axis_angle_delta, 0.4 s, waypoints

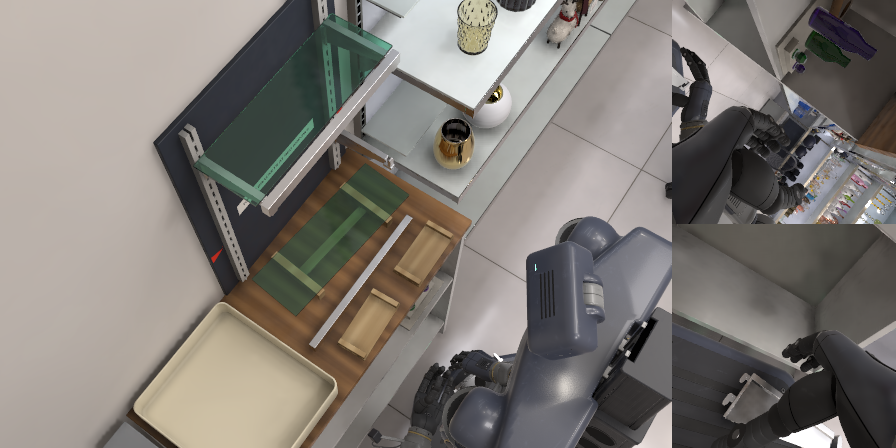R 191 -70 290, 8 12 -99, 99 -12 7, 96, tips 52 -27 111, 22 100 126, 4 103 129, -13 96 124, -28 85 109. L 228 62 624, 2 -79 61, -37 56 74, 48, tips 15 -15 124, 21 -79 125, 4 -78 125, -12 -79 122, -28 -81 109. Base. Camera 29 594 2528, 30 -34 -89, -81 -58 -5

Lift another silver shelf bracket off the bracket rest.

right position: -1.0 -0.7 -1.1; rotation: 0.72 0.04 0.70 1.0; gripper: 9.6; thumb: 0.0 -0.2 -0.2; index: 0.0 0.5 -0.1; middle: 0.0 1.3 -0.3; ring: -0.1 1.3 -0.3; little: 0.0 0.0 0.0
left gripper: 4.8; thumb: 0.0 0.0 0.0; index: 0.0 0.0 0.0; middle: 0.0 0.0 0.0; ring: 0.0 0.0 0.0; little: 0.0 0.0 0.0
base: 0.0 0.0 0.0
